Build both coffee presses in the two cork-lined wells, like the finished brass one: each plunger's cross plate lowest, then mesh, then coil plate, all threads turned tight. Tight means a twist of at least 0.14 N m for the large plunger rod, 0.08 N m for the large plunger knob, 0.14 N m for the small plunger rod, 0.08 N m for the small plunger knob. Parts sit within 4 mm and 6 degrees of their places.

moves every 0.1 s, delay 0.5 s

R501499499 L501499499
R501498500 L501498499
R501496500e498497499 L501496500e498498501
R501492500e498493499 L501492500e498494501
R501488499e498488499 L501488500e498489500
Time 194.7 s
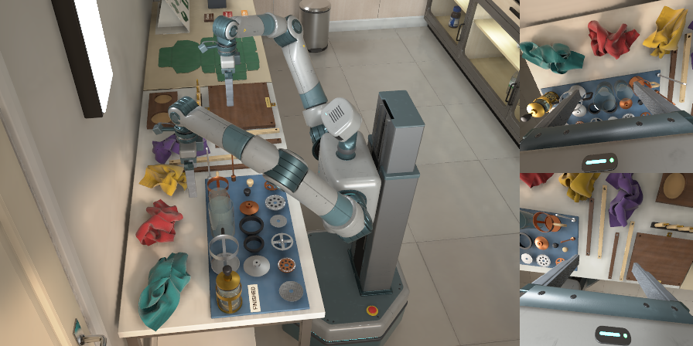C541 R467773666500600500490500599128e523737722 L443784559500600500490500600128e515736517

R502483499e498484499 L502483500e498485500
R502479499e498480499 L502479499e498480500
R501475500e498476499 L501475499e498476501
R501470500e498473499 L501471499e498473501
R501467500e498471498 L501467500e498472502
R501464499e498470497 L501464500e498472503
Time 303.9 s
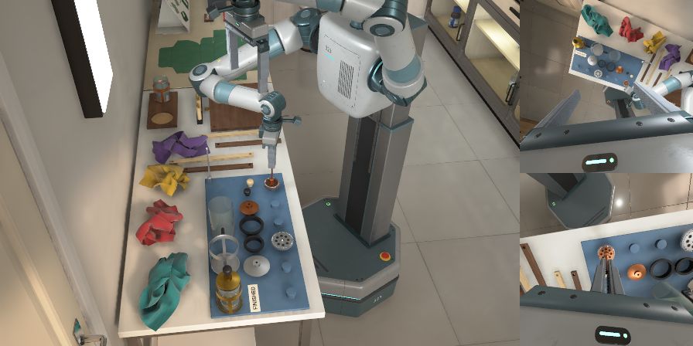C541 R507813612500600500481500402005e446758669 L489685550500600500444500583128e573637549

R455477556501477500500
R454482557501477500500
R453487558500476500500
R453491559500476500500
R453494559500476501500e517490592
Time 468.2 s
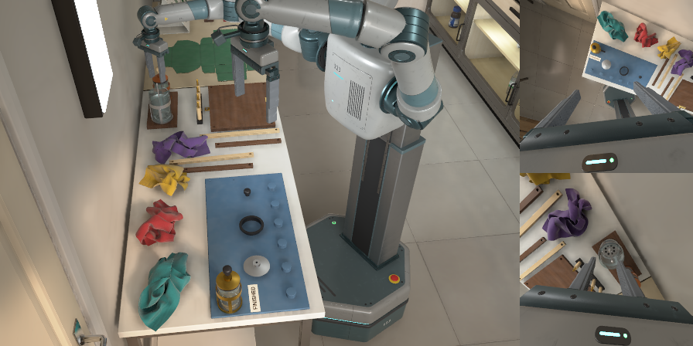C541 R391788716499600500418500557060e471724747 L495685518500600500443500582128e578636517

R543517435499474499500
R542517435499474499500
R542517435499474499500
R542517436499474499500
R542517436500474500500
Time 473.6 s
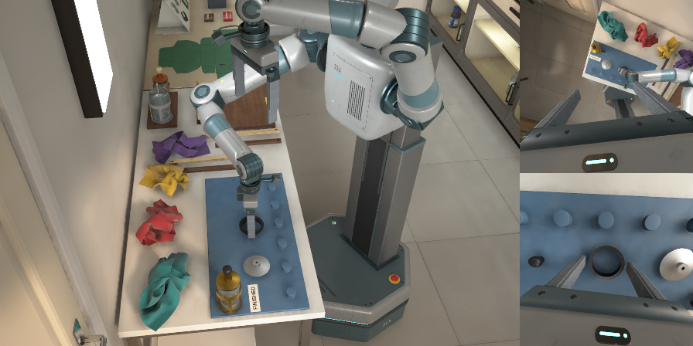C541 R489838561500600500501500400099e451759636 L495685518500600500443500582128e578636517

R496476509500499500500
R487464522500498500500
R478459537500496500500
R470460550500495500500
R466464557501495499500
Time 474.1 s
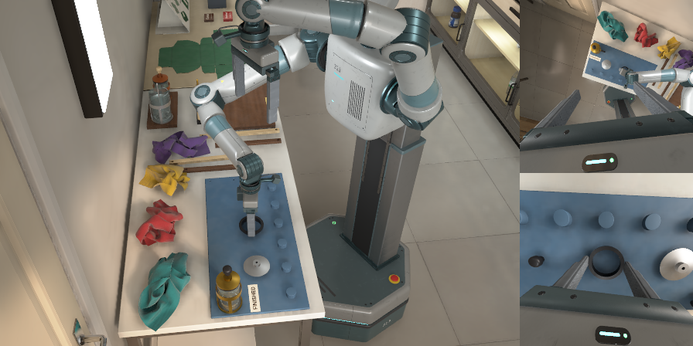C541 R489838561500600500501500400085e451759636 L495685518500600500443500582128e578636517

R463469561501495500500
R463473563501494500500e488474569
R462476564501494500500e492474573
R461478564500494500500e497474575
R461480564500494500500
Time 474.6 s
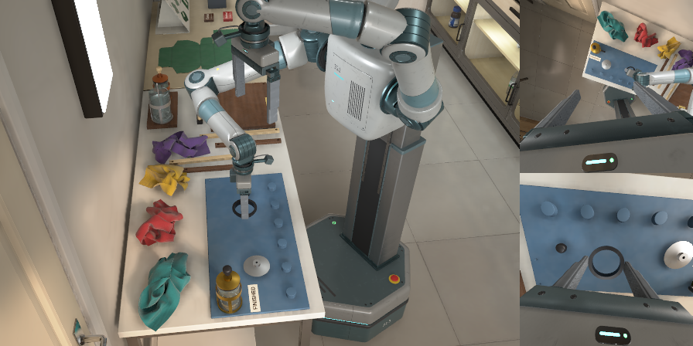C541 R480824575500600499505499400085e444749652 L495685518500600500443500582128e579636517

R461481564500494500500
R461482565501494500500
R461483565501494500500
R461483565501494500500
R461484565501494500500
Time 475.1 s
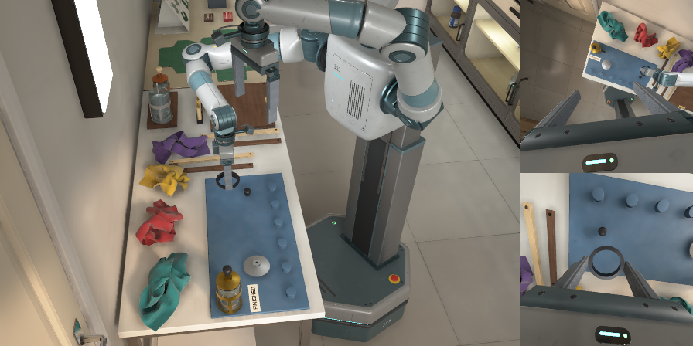C541 R464814600500600499513499401085e441739681 L495685518500600500443500582128e578636517

R461483564500494500500e525483561
R461483564500494500500e526483555
R461483564500495501500e528483553
R461483565501495501500
R461483565501494501500
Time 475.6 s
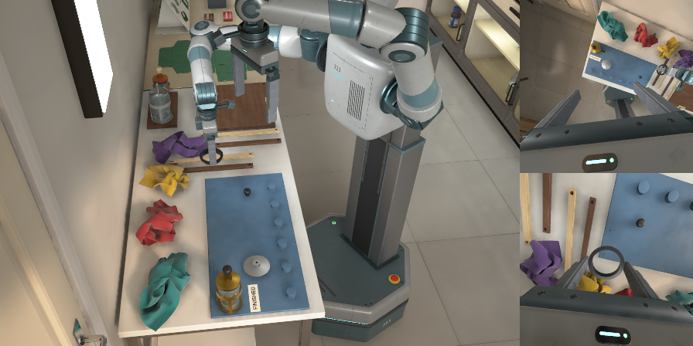C541 R448808625500600500522500402085e447732710 L495685518500600500443500582128e578636517

R461483565501494500500
R461483565500494500500
R461484565500494500500
R461484565500494501500
R461483564501494501500
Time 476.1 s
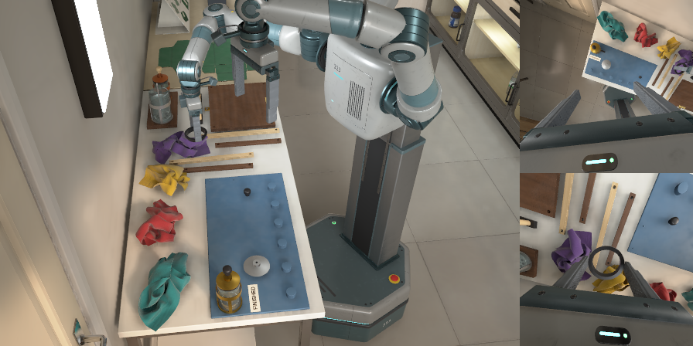C541 R432802651500600500529500404085e458726731 L495685518500600500443500582128e578636517

R461484564501494501500
R461484564501494501500
R461485565501494501500
R461485565501494501500
R461486565501494501500
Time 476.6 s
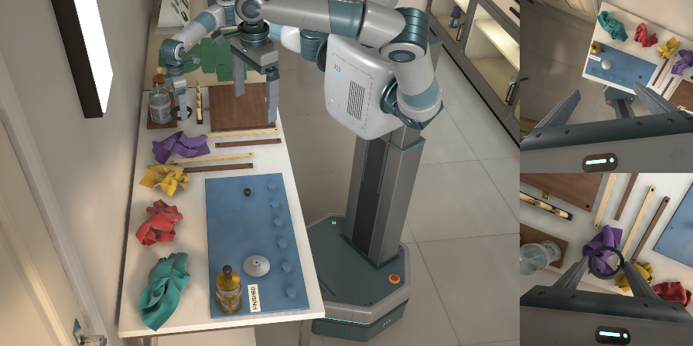C541 R418796674501600499536499407085e467724742 L495685518500600500443500582128e578636517

R462488564501494501500
R465492559501494501500
R470496551501495501500
R478500538
R485503525501498501500
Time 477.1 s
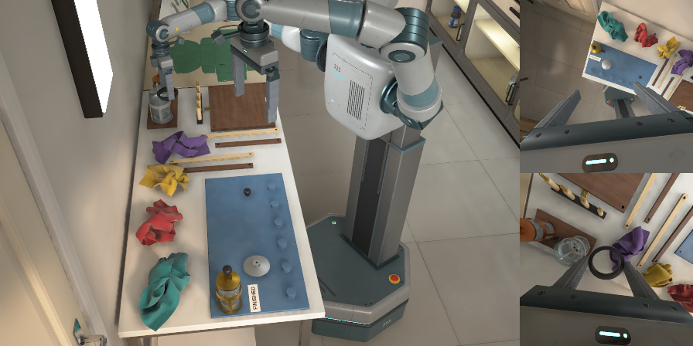C541 R400790702500600500545499411085e472723747 L495685518500600500443500582128e578636517

R492503513
R497502506
hold
R501499500
hold
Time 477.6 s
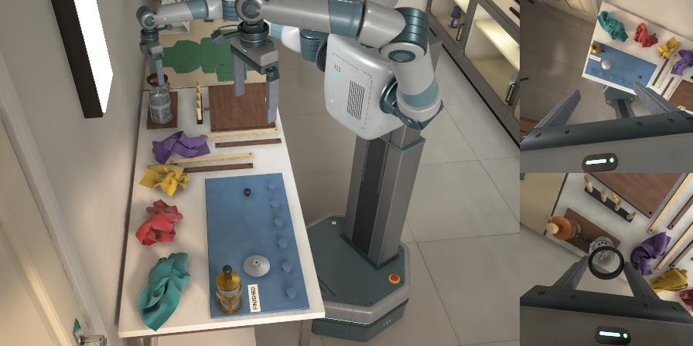C541 R389789720500600500550500413085e471723746 L495685518500600500443500582128e578636517

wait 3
R502498498
hold
hold
R502498499
hold
hold
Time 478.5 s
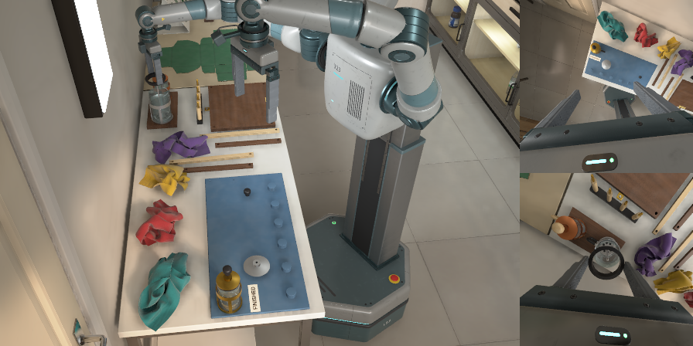C541 R387790722500600500550500414085e470723745 L495685518500600500443500582128e578636517

R502507500
R502517499e497501498
R502527499e497503498
R502531500e496503497
R502527500499500500500
R502521500
R502515500
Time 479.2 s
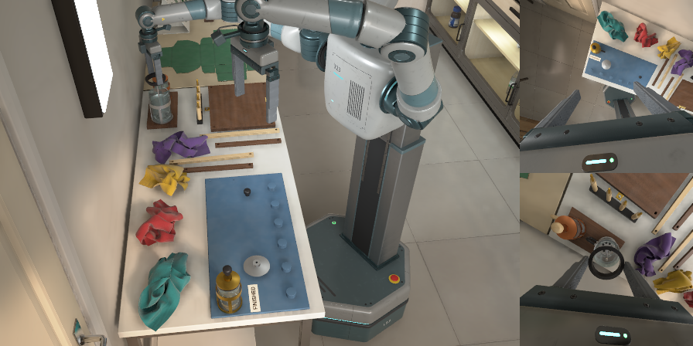C541 R387790722500600500550500414085e470723745 L495685518500600500443500582128e578636517

R502512500
R502511500
R502510499
R501507499
hold
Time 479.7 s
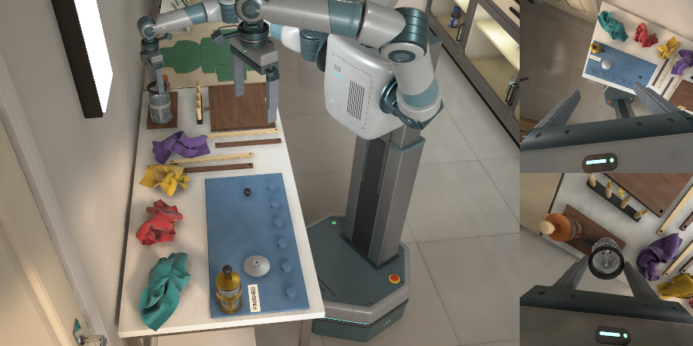C541 R387802722500600500550500414085e470724745 L495685518500600500443500582128e578636517

hold
hold
R501499500500500500512
hold
hold
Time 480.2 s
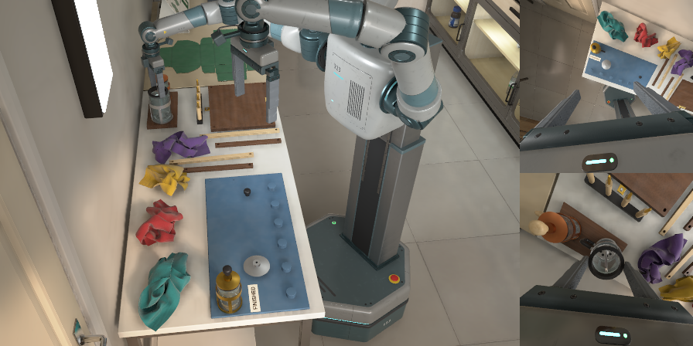C541 R388806722500600499550500414085e469725745 L495685518500600500443500582128e578636517

hold
R502491500
R502480500
R502465500
R502453499
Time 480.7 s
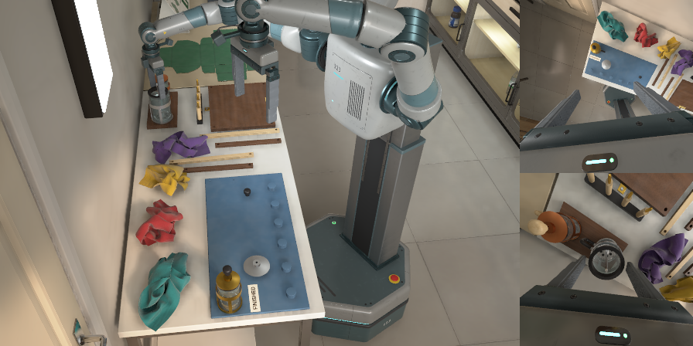C541 R387807722500600500550500414097e469725744 L495685518500600500443500582128e578636517

R504451495
R508459487
R515473473501500500460
R524487457501500499460
R530497443501499499467
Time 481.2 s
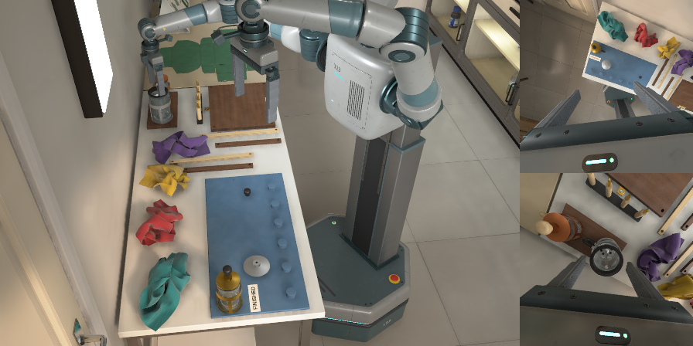C541 R387800722500600500550500414097e470724745 L495685518500600500443500582128e578636517

R535504435
R537508432
R538510432499500500500
R538511431
R537511431e485502485
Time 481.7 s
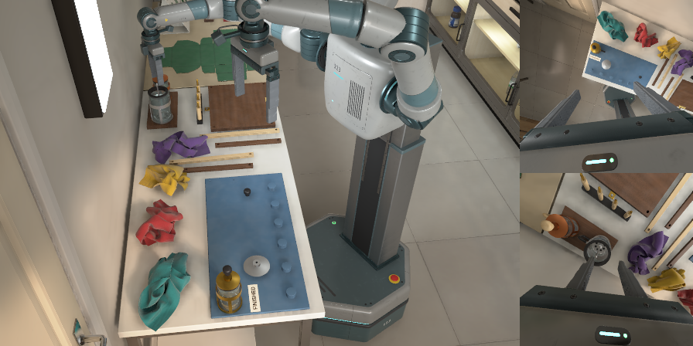C541 R393788711500600500550501414044e471722746 L495685518500600500443500582128e578636517

R537512431e480502479
R537511431e478502475
R537512432e476504471
R537511431
R537512432
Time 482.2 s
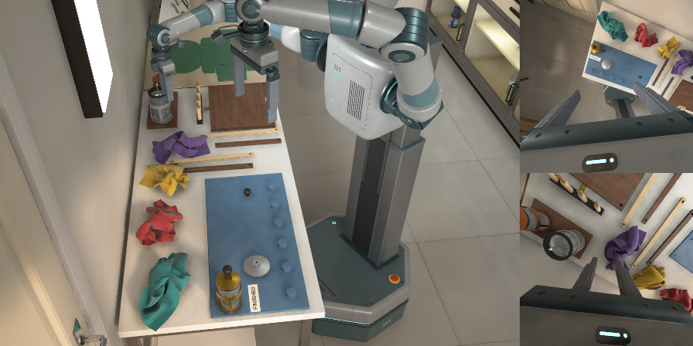C541 R407792684499600501551501414044e468724744 L495685518500600500443500582128e578636517

R537511432
R537511432
R537511431e471509449
R537512431e472510446
R537511432e473508441
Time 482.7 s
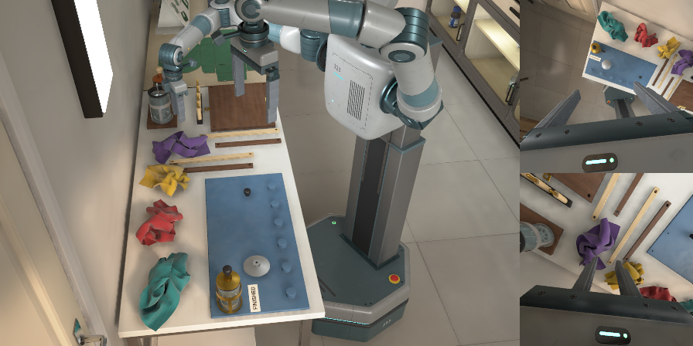C541 R420797660500600501551501414044e462724736 L495685518500600500443500582128e578636517

R537511432
R537511432
R537511432
R537511432
R537511432
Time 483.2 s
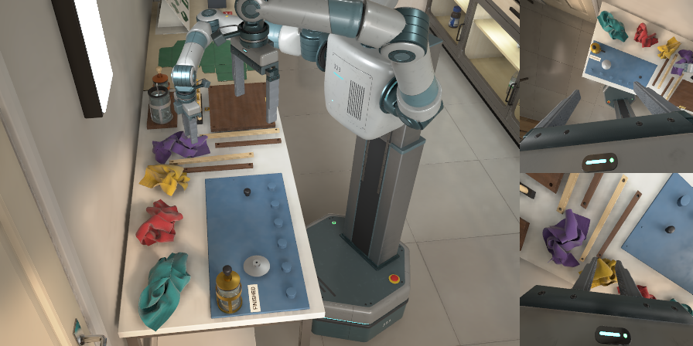C541 R434802633500600500551501414044e451728718 L495685518500600500443500582128e578636517

R537512431e491511426
R537512432e495511426
R537512432
R537511432
R537511432
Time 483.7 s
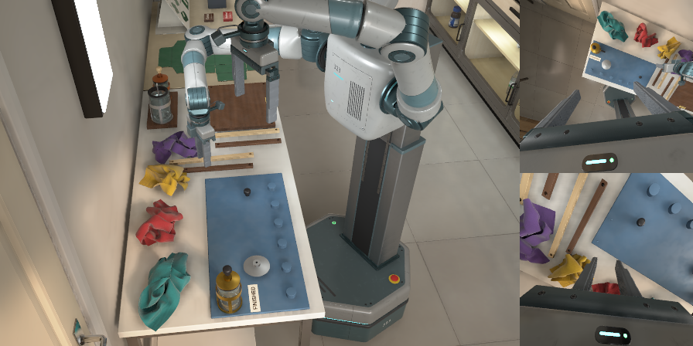C541 R448807606500600501551500414044e442732693 L495685518500600500443500582128e578636517

R536511432
R536511432
R536512432
R537512433
R537512433
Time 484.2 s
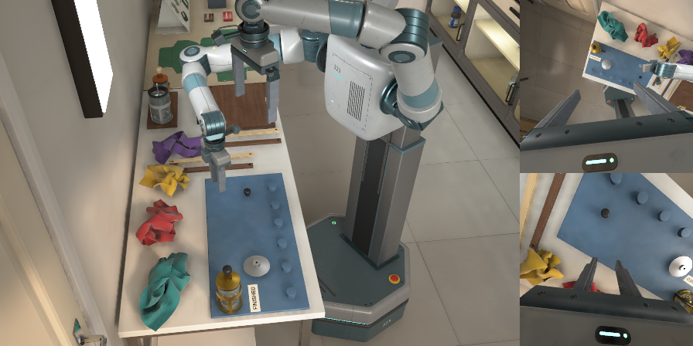C541 R463812577500600501551500414044e441738658 L495685518500600500443500582128e578636517

R537511433
R536511433
R536512433
R533515438
R529520447
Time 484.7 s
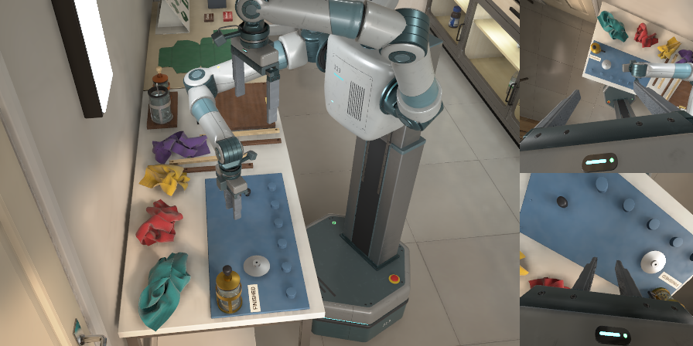C541 R476817552500600501551501414044e447742635 L495685518500600500443500582128e578636517

R521522461
R513522476
R506517489
hold
R500504500
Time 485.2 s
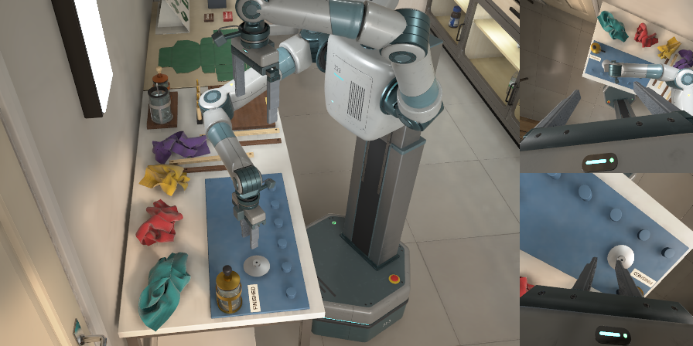C541 R491823524500600501551501414044e465747604 L495685518500600500443500582128e578636517

hold
hold
hold
hold
hold
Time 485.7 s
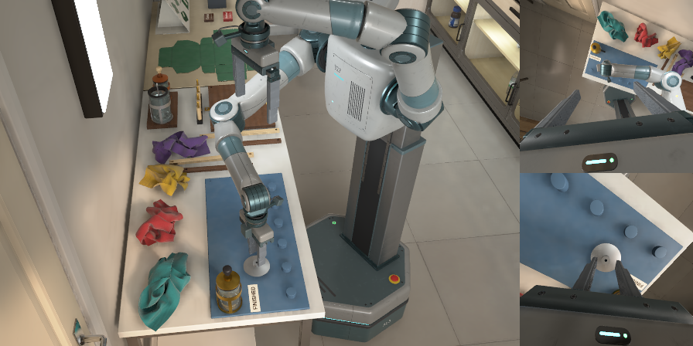C541 R494830518500600500551500414044e471751599 L495685518500600500443500582128e578636517

R500499502
R500499503
hold
R500499503
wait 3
R500507501
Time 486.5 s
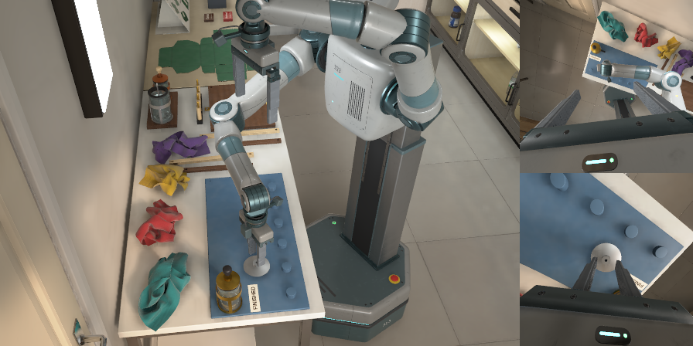C541 R494830518500600500551500414044e471751599 L495685518500600500443500582128e578636517

R500515501
R501520501
R501518501
R500512501
hold
hold
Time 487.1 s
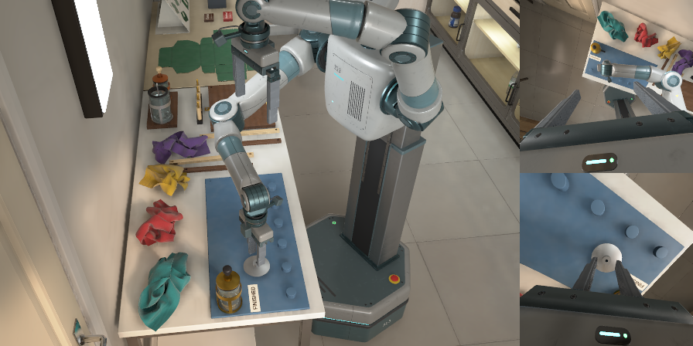C541 R494831518500600500551500414044e471752599 L495685518500600500443500582128e578636517

R500499501500500500468
hold
hold
hold
R500497503
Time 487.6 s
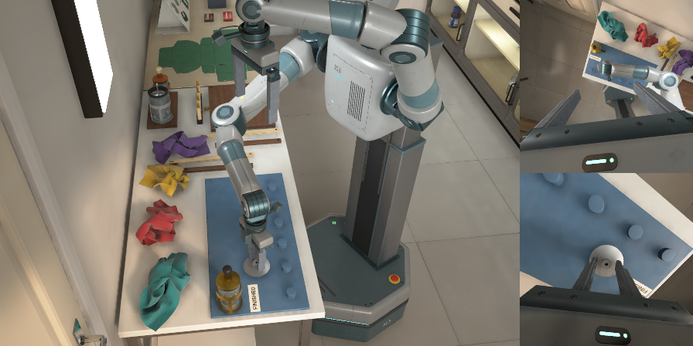C541 R494837518500600500551500414044e472754599 L495685518500600500443500582128e578636517

R498489507
R494479515
R485471530
R477469546e462481540
R470471558
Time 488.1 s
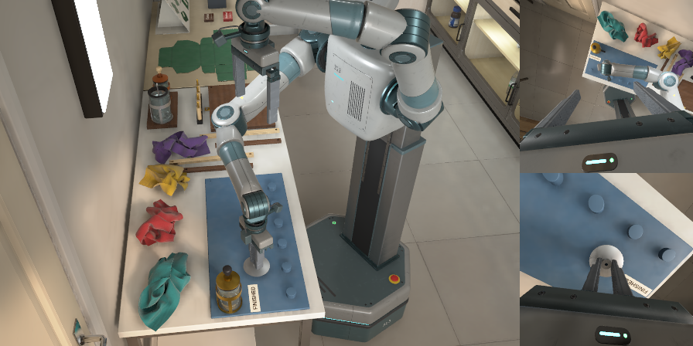C541 R494837518500600500551500414023e472754599 L495685518500600500443500582128e578636517

R468474565
R467477568
R466480569
R466481569
R465483569
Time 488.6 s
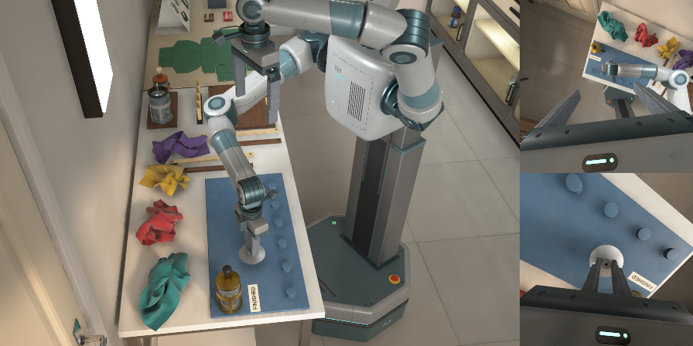C541 R489829527500600500551500414023e465751606 L495685518500600500443500582128e578636517

R466483570
R466484570
R466483570
R466483569e488484573
R466483569e492482574
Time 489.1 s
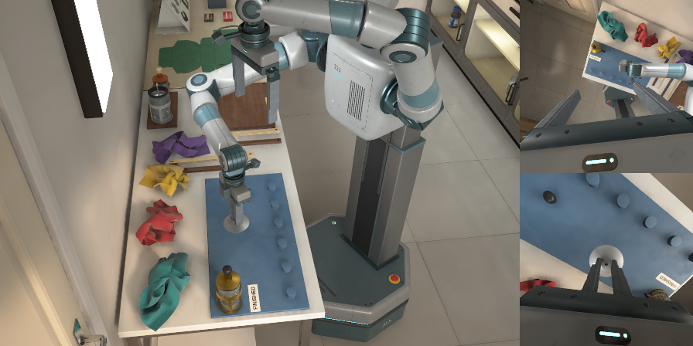C541 R474820556500600499551500414023e447744636 L495685518500600500443500582128e579636517

R466483568
R466484569
R466483568
R466483568
R467483568
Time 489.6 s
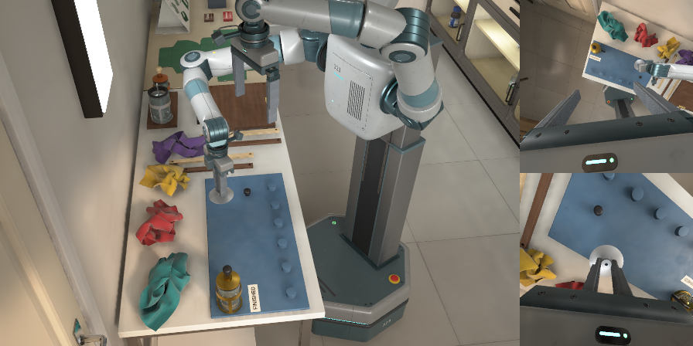C541 R461814580500600500551500414023e441740660 L495685518500600500443500582128e579636517

R467484568
R467483568e519484563
R466483568
R466483568
R466483568
